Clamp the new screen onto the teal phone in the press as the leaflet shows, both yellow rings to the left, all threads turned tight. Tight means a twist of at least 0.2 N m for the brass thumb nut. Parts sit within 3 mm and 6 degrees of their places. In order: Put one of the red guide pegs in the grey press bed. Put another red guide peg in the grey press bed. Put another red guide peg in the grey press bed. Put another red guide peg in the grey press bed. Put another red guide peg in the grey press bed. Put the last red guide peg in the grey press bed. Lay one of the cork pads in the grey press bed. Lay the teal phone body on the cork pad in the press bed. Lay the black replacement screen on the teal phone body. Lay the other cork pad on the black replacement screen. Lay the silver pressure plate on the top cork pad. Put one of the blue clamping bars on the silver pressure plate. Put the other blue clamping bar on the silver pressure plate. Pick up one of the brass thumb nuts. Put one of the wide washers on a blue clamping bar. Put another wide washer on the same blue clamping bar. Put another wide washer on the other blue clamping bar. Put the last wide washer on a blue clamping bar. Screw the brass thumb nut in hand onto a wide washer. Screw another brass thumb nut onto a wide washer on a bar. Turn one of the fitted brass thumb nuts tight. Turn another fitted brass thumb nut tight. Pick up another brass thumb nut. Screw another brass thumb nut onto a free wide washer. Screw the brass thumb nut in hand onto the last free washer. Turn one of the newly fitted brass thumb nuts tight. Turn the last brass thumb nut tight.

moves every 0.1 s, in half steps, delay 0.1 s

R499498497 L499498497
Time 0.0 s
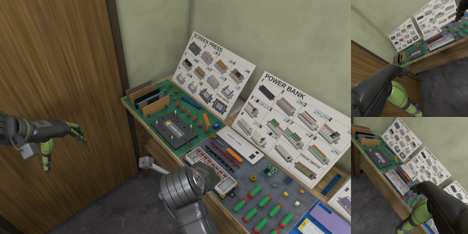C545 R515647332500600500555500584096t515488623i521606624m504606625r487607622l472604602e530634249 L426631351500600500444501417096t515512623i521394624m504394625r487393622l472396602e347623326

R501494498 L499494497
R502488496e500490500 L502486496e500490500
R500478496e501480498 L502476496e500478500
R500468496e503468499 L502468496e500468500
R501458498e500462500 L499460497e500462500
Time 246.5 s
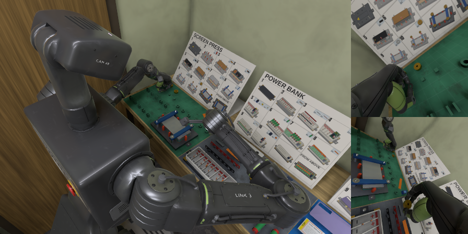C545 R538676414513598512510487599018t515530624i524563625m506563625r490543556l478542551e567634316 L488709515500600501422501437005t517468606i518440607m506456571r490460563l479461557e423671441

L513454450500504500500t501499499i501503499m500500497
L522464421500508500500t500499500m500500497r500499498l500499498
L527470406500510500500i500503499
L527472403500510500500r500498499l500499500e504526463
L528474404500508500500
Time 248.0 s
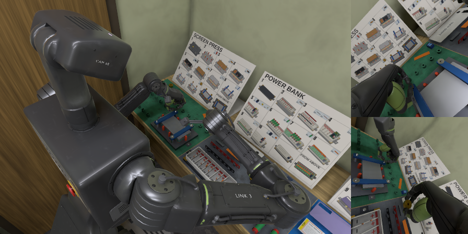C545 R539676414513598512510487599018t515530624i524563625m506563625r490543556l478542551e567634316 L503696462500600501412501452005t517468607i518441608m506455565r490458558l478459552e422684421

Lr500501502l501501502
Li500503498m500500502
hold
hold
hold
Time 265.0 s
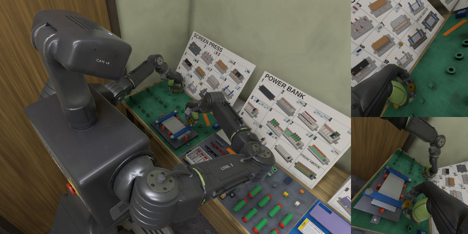C545 R521690439499600499450500587018t514530624i524563625m506563625r490543556l478542551e557636347 L504707512500600501403500477019t515471624i524437625m506437625r490460562l479460556e435661448

L491452475500498500500
L482454445500496500500t500492498m500504499r500499498l500499498
L472464413500496500500t500491498r500499498l500499498
L466470398500496500500t501490497i499504499m500505498l500499498e446556453
Rt502510498 L467472396500496500500t501489497i499505499m500506498r499499498
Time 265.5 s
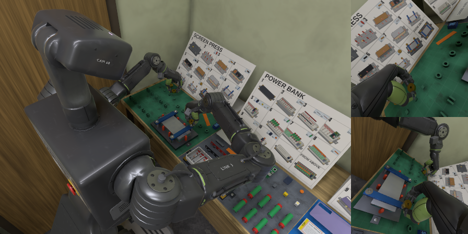C545 R521691439499600500450500587018t514530624i524563625m506563625r490543556l478542551e557636347 L500698501500600501403501475019t515471624i524437625m506437625r490459558l478459553e426668443

L469476397498496499500l500499499
L468476399497496501500r499499499
L466474398499496502500r500498499
L466474398499496502500
L466474398498496499500e471524453
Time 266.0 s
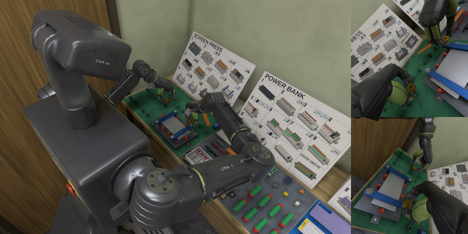C545 R521690439499600500451500587018t515530624i524563625m506563625r490543556l478542551e557636347 L491691473501600501404501471018t515470624i523437625m506437625r490458556l478458551e412679431

L469476397498496499500
L470480403499496502500
L473488411499496502500
R501498498 L482510441
L493528474
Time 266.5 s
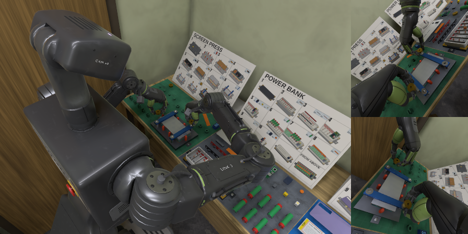C545 R521690439499600500450500587018t515530624i524563625m506563625r490543556l478542551e557636347 L482686447501600501406501467018t515470624i523437625m506437625r490457556l478458551e403685418

Rt500510497 L498522492
hold
hold
hold
hold
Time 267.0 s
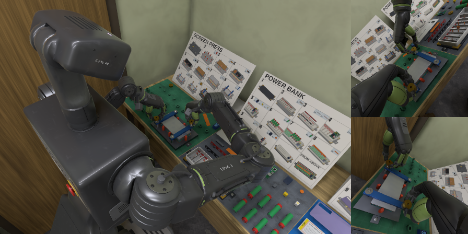C545 R521691439499600500450500587018t515530624i524563625m506563625r490543556l478542551e556636347 L481691444500600501406501467018t515470624i523437625m506437625r490457556l478458551e400686414

hold
L501498498
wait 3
R499500497 L501500498503500499500
R499504497503500499500 L502504496
R499504497 L502504496
R500502496 L499502497
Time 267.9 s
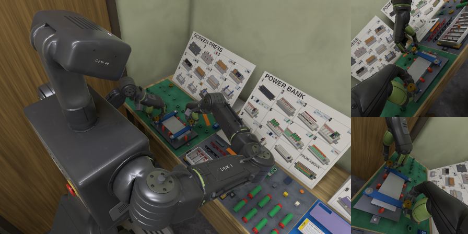C545 R521691439499600500450499587018t515530624i524563625m506563625r490543556l478542551e556636347 L481691444501600502406501467018t515470624i523437625m506437625r490457556l478458551e400686414

R499504497 L499504497
R499506497 L499506497
R499504497500504500500 L499506497500504500500
R499502497502510501500 L499502497501508498500
R499500497502518501500 L501500498501518498500
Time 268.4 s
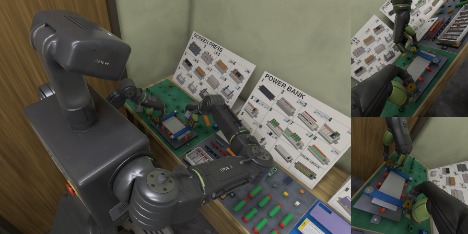C545 R521693439499600501452499587018t515530624i524563625m506563625r490543556l478542551e556637346 L481693444501600502405501468018t516470624i523437625m506437625r490457556l478458551e399686413

R499498497500528500500e505492496 L501500498500528500500
R501498498500532500500 L501500498500532500500
R501498498500530500500 L499500497500530500500
R501498498500518500500 L499498497500518500500
hold
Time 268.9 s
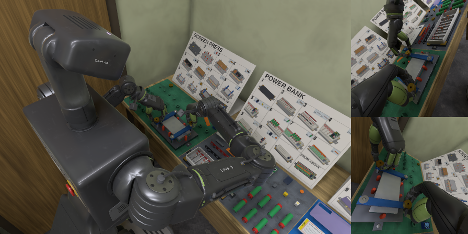C545 R521693439499600501474498596018t514530624i524563625m506563625r490543556l478542551e557637345 L481693444502600502400502491018t516471624i523438625m506437625r490457556l478458551e396683419

hold
hold
hold
Rt501505499i499498500m500497499 L499500497502502501500t500495499i500502500m500503499
R501498498499500502500t500501500i500500501m500499500 Lt501500500i500501500m500501500
Rt500498500i500502500m500502500 Lt500502500i500498500m500498500
